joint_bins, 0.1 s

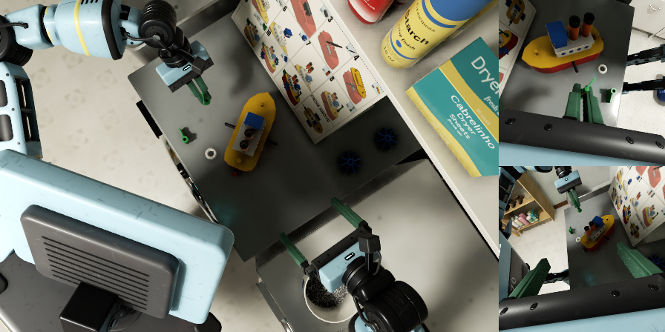R joints 102 43 -30 108 -67 89 -6, 458 -144 317, 5 80 -60, 97 -18 -17, 110. L joints 139 58 -109 102 -48 68 -63, 490 218 140, -9 -58 -81, -99 13 1, 6. Torso joints 379. Base. Camera 405 -33 1069, 5 6 -100, 73 -69 0

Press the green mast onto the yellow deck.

128 128 128 128 128 128 128 255 123 112 132 109 132 138 113 0 128 128 128 128
